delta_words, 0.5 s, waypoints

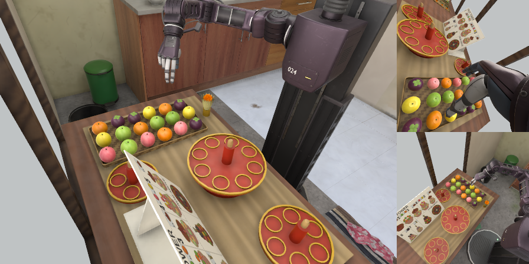R -61 420 755, 0 100 0, -16 0 -99, 81, tips 13 -10 103, 20 89 104, 5 89 105, -8 34 55, -18 32 51. Base. Camera 659, 4 67 74, 100 -6 0

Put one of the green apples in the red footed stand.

R down 89 away 1 close 23t500522501i500486502m500484500r500500499l500500498
